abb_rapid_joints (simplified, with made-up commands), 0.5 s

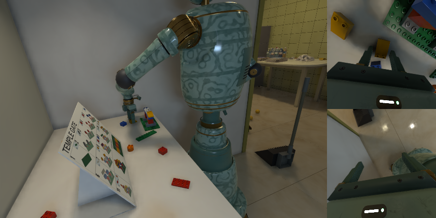R joints -44 9 0 117 134 111 113, 26 -335 732, -34 -30 -89, -62 78 -3, 110. L joints 58 26 -84 69 85 -82 -41, 486 179 780, 1 0 -100, -93 37 0, 48. Torso joints 397. Base. Camera -290 874 1240, 55 -75 -37, -83 -56 -8
T_ROB_R: MoveAbsJ [-43.5,8.7,-0.2,117.1,134.1,110.5,113.4], v10, fine, tool0;
T_ROB_R: g_MoveTo 110.0;
T_ROB_L: MoveAbsJ [57.9,26.2,-84.4,69.3,85.1,-81.5,-41.4], v10, fine, tool0;
T_ROB_L: g_MoveTo 48.1;
Set_torso [396.7];
Set_base [0.0,0.0,0.0];

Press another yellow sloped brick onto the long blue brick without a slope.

T_ROB_L: MoveAbsJ [59.4,27.8,-84.2,73.1,86.8,-84.3,-39.0], v40, fine, tool0;
T_ROB_L: g_MoveTo 0.1;
